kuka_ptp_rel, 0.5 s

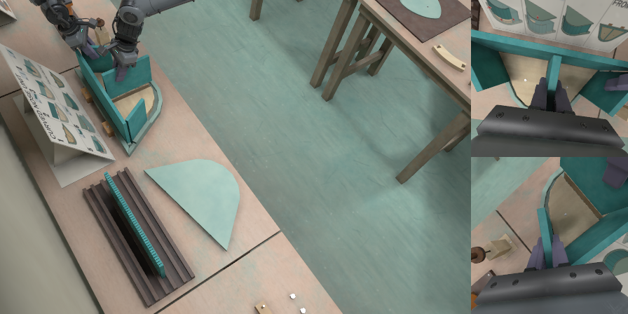R joints 74 35 -100 92 -59 7 -149, 438 -96 132, -17 36 -92, 91 42 0, 16. L joints 90 20 -118 97 -47 -16 -51, 509 36 156, 28 -19 -94, -57 -82 0, 16. Torso joints 555. Base. Camera 1277 618 1295, -48 -8 -87, -34 93 10

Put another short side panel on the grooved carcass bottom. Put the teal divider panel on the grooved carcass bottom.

R: PTP_REL {A1 -0.62, A2 0.03, A3 -0.40, A4 -0.75, A5 0.87, A6 -0.36, A7 -1.00}
R: GRIP(31.8)
L: PTP_REL {A1 -3.95, A2 -2.03, A3 -1.38, A4 -5.15, A5 3.31, A6 -0.63, A7 -2.97}
L: GRIP(0.0)
